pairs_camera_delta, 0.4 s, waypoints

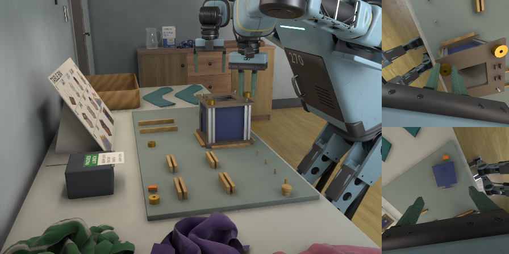R 77 -236 1469, 2 95 32, 99 2 -10, 98. L 176 -109 1127, 2 95 33, -94 -9 33, 24. Base. Camera 449, -2 -95 -32

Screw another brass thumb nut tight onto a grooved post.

R: position x=+0 y=+0 z=+0 | L: position x=+0 y=+12 z=+4 rotation rx=-0.1 ry=-2.4 rz=-0.8 grip=-9 | base forward=+0 left=+0 turn_left=+0.0
